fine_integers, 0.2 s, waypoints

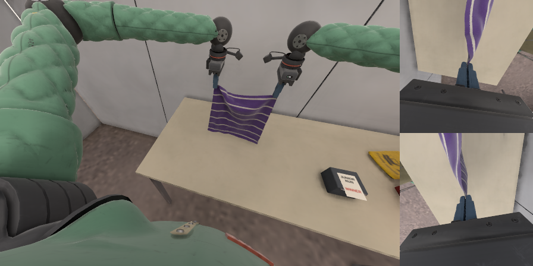R 731 -145 376, 2 0 -100, 100 0 2, 2. L 729 127 375, 2 0 -100, -100 0 -2, 2. Base. Head 17 49. Camera 140 23 710, 62 20 -76, 29 -96 0
73056,-14539,37607,22103,22133,124,161,72942,12744,37536,-22165,22127,-223,195,0,0,0,2995,8491

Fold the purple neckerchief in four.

74415,-15322,36281,21368,21382,1745,273,74293,13390,34602,-21418,21395,-1670,307,3,-3,2,2969,8492
